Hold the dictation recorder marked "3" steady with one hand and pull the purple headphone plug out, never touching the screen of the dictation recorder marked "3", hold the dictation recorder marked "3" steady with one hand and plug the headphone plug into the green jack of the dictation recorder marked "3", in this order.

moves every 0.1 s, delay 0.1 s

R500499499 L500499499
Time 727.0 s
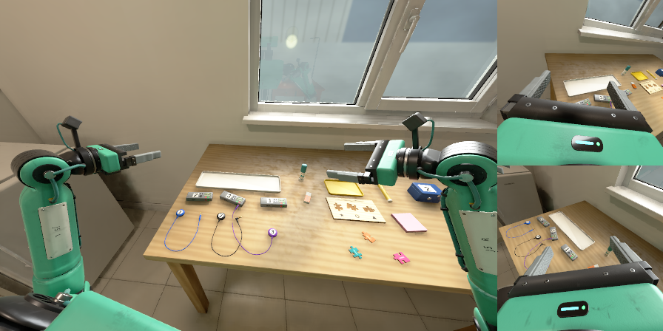C536 R562566348438539568564475573110e630616263 L421569366551528581585494448110e382637283

R499500499500501500500 L501500499500501501500
R496501499499502500493 L503501500500502502496
R490504498498503500500 L506504503499503503500
R484506498496506500492 L510507505498505505495
R478509499494509501500 L514510507497508507500
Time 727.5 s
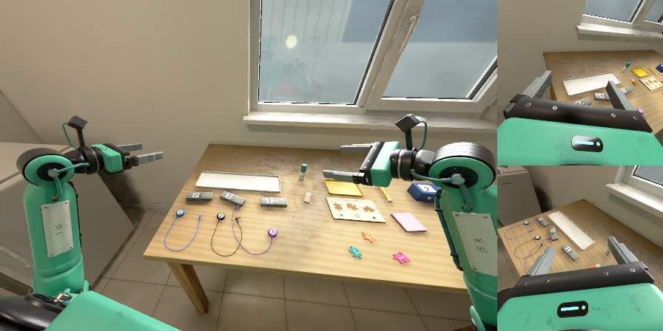C536 R558568348441542570568478570095e629616265 L423571367554532578583497444101e381635284

R472512499493511501491 L517514509497511509494
R468515499492512501500 L519516511497513510500
R467515499492513500491 L520516511497514510495
R466515498493514500500 L521517511497515510500
R466516498493515501492e466505526 L521518510497515510494
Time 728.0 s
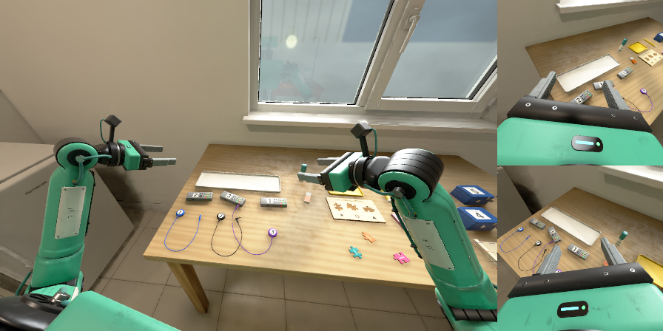C536 R540576348458552575582488555077e618616277 L434580373564547561566507425090e375627289

R466516499493515502500e464504525 L521518509497515509500
R466516499494515501491e472494525 L521517509497515509495
R467517499495515501500e481483525 L521518509497516508500
R467517499495515501491e483476527 L522518508497516508494
R467518499495515502500e480476527 L521518508498516507500e509493522
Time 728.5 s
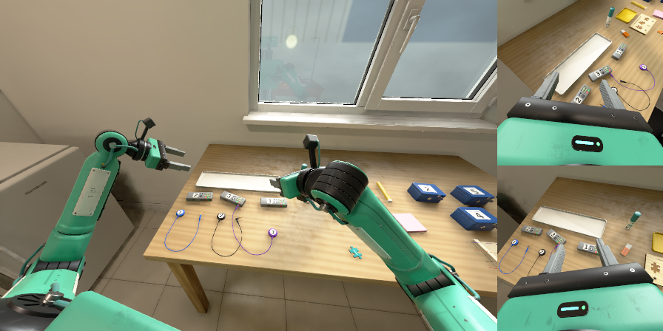C536 R522586348478560577595494531051e604611291 L446591379569561538540510409073e375620298

R467518499495515502491e476476526 L521518507498517507495e513495522
R467519500495515501500e473475525 L521519506498517506500
R468519501496515501491e471475524 L521519505498517505494
R469520501497515502500e469477521 L521519504498517505500
R469521502497516502493e466478519 L521519503498517505496
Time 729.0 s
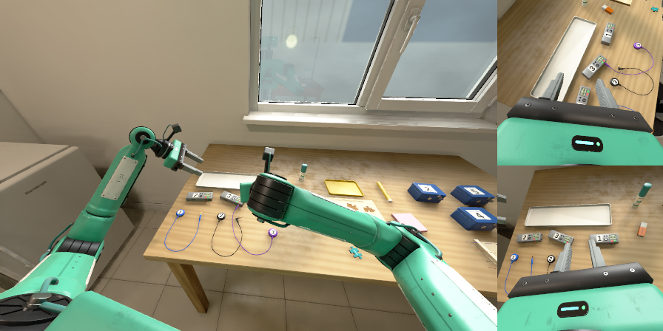C536 R503597349499565576600498503033e589598304 L457602382570570512508509401062e383618310

R471522503498516501500e464479516 L520520502498517504500
R471524504498516501500e462480514 L520521500497518503500
R474525505498515501500e464481512 L519520499497517502500e517497517
R477526507499515501500e466482509 L519520498498517502500e511493515
R483525508500514501500e471485506 L516519496498516502500e506490513
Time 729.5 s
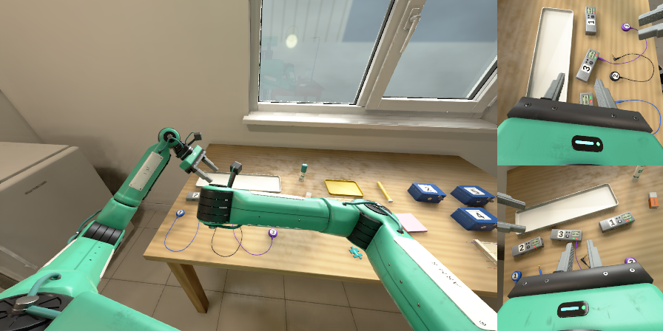C537 R489611352521568571596499473026e569587312 L467614383566574486475504403058e391616319

R489523508500512501500e478489504 L513516495498513501500e503489510
R495519508500509501500e485491502 L510512495498510501500e504493508
R499515508500507500500e490491502 L509510495499508500500
R502511506500505500500e494490502 L507507496499506500500
R502507503500503501500e497491502 L504504496499504500500e501497503
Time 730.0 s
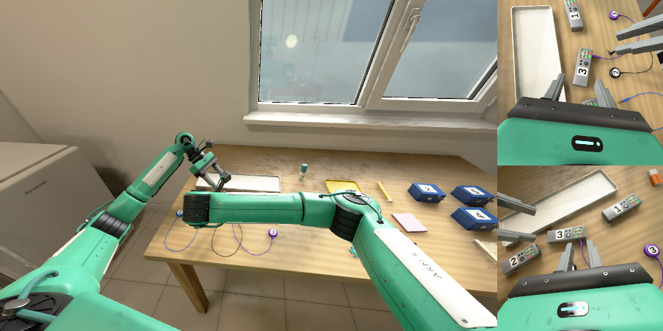C537 R486621357532568566590499457026e561581313 L472621381561573471457500410058e394613322

R502502501e499494501 Le497495502
R501500499500501500500
L501499499
R501499499
hold
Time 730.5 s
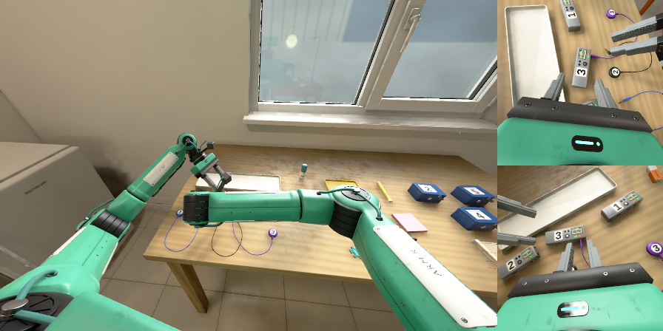C537 R486622357533568566589500455026e561580314 L472622380561573470456500410058e393612323

hold
hold
R501498498 L501497498
hold
R501498498 L501498498
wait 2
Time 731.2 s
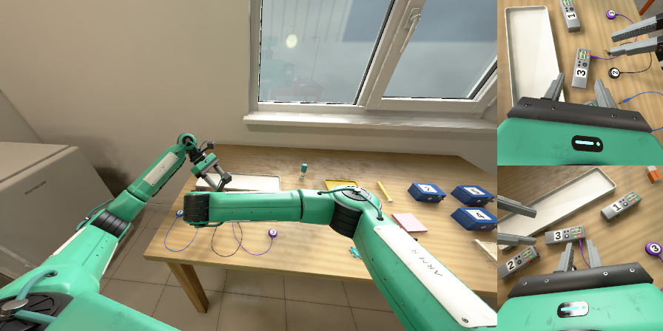C537 R486621357533568566589500455026e561579314 L473621380561573470456500410058e393612323

R501506502500499500500e501494501 L503506497
R502514505500499500497e500488502 L506513494501501501497
R504520508500499500500e500486502 L509520493
R504523509e499492501 L510524492
R504522509500499501500 L510522492
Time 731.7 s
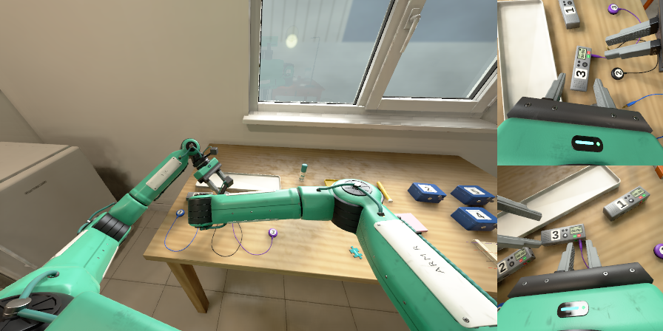C537 R487630361532568566590500456023e561575314 L476630378560574470455500411055e394615320

R504518508 L508517494
R504511505 L506510496
R502506502 L504506497
R501502500 L503502498
L501500498
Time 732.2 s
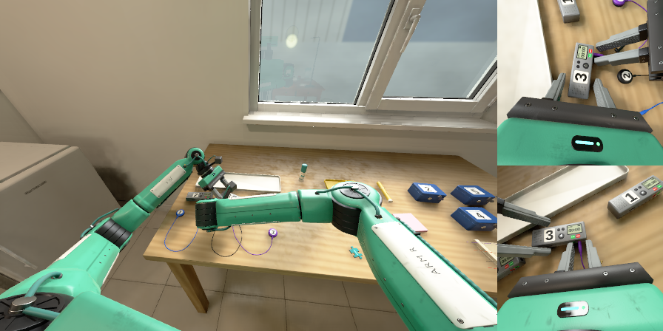C537 R489636363531568566590500457023e561577314 L479636376560574470455500411055e394618319

hold
L500499499500500500471
hold
hold
hold
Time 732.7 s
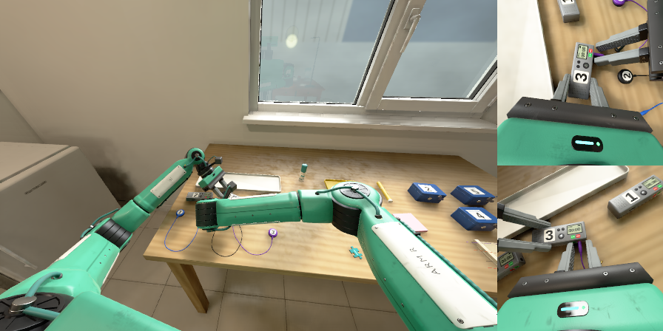C537 R489636363531568566590500457023e561577314 L478636376560574470455500411037e394618319

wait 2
R501499499500500500477
hold
R500499499
hold
R500499498 L501499499
R499499497 L502499500500499500500
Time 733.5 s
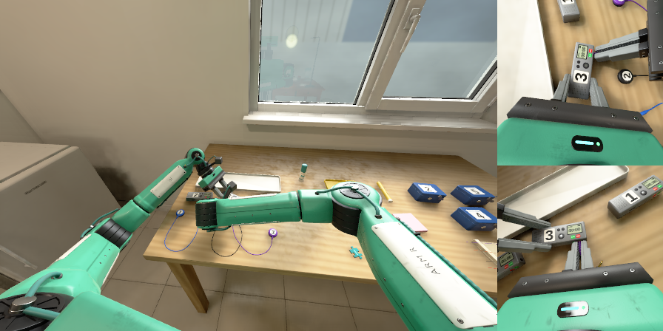C537 R489636363532568566590500457005e561577314 L478636376560574470455500411037e394618319

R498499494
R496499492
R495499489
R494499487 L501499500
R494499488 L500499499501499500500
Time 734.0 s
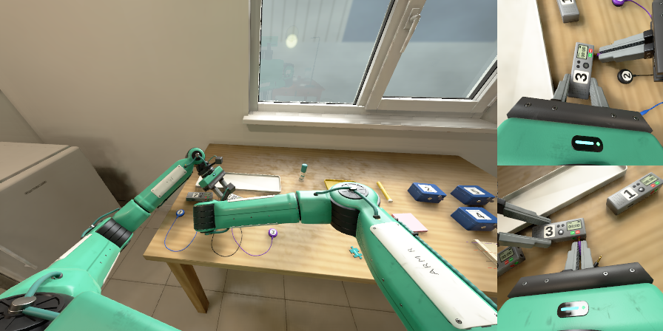C537 R487636360531568566590500457005e560578314 L479636376560574470455500410037e394618319

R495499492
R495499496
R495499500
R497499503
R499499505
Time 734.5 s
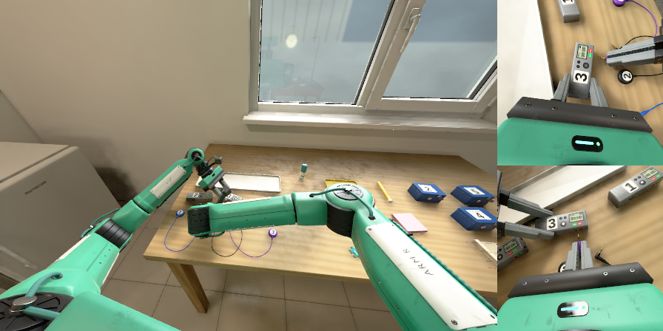C537 R484636359531568566590500457005e558578314 L479636376560574470455500411037e394618319

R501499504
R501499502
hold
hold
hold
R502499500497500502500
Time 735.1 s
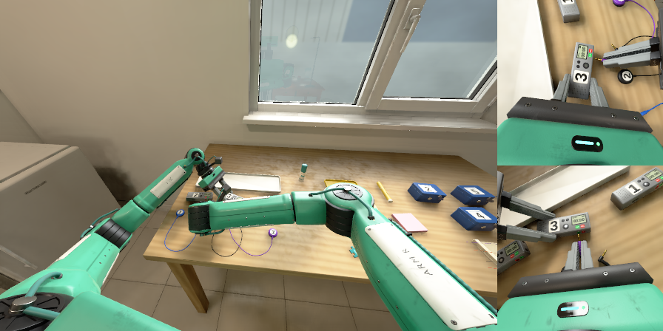C537 R484636361531568566590500457005e558578314 L479636376560574470455500411037e394618319

R503499502494500503500
R504499504495500502500
R503499505 L501499498500501500500
R504499507 L500499497
R505498508 L499499496500502500500
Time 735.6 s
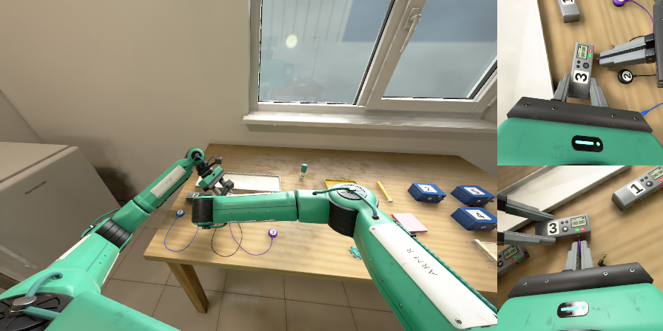C537 R485636362529573561590500457005e560578314 L479636376560574470455500411037e394618319

R505498508 L499499495
R505499508 L499499494499504501500
R505499507
hold
R503499502 L501499496499502500500
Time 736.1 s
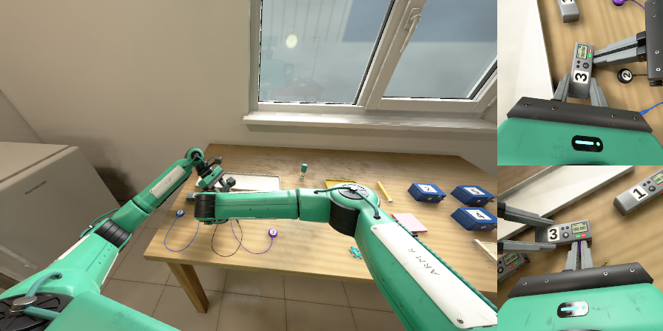C537 R486636365529574561590500457005e560578314 L478635376560574471455501411037e394618319

R502499500 L501499497
R501499498 L501499498499501500500
R500499497501500500500 L501499499499500501500
hold
L501499500
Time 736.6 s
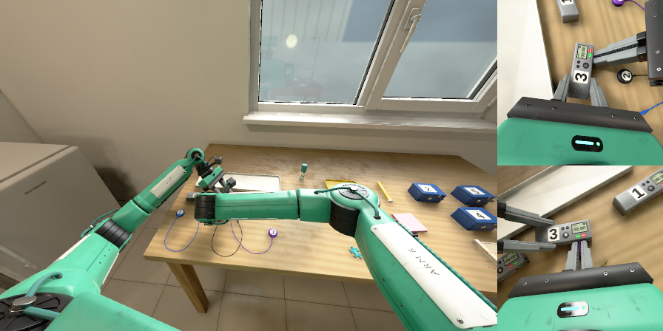C537 R486636364529573561590500457005e561578314 L478636376560574470454500411037e394618319

hold
hold
R499499497500500500521 L501499500500499500521
hold
hold
hold
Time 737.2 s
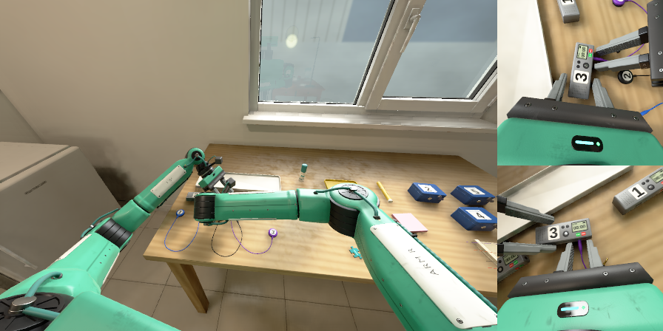C537 R486636364529573561590500457026e560578314 L479636376560574470455500411058e394618319

R500496498 L499496499
R499491495 L496491500
R496482489 L491482503
R493473483 L485473507
R490465477500500500525e494482502 L478465510500500500525
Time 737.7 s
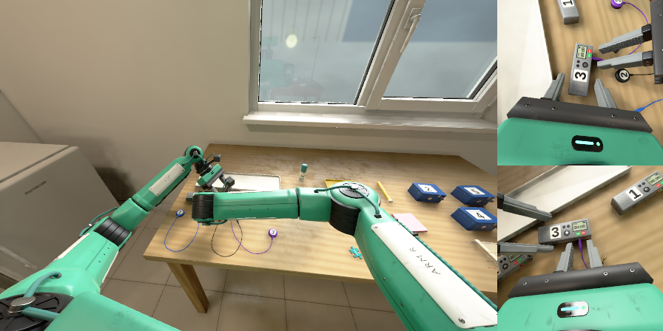C537 R485631361529573561590500457026e560575314 L476631377560574470455500411058e393615320

R488462472e489467503 L474461511e490475510
R488465473501500500534e488463502 L475465511500500500538e487472509
R491473479e489468500 L480473509e493484505
R495484486e492478499 L487483506e498490505
R499493494
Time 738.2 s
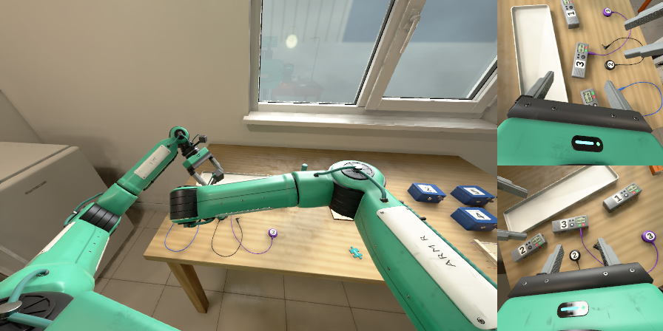C536 R479614349529573562590501457066e555559315 L464614384561574470455500411097e388604324

hold
hold
hold
hold
hold
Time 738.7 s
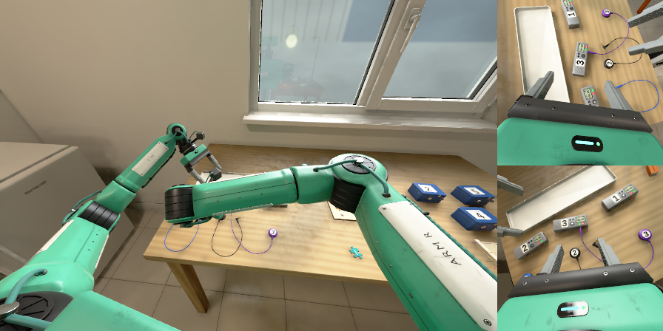C537 R479614348529573562590500457066e555558315 L463613384560574470455500411097e388604324

hold
hold
hold
hold
hold
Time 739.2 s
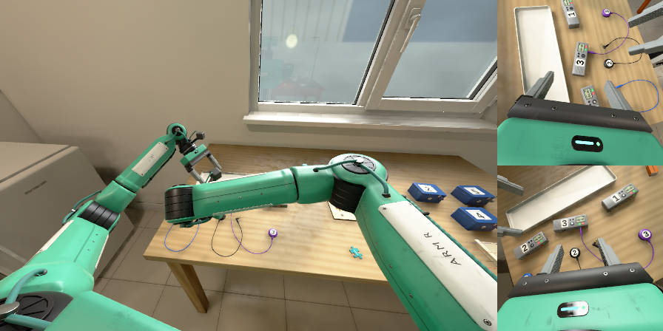C537 R479614348529573562590500457066e555558315 L463613384560574470455500411097e388604324

done
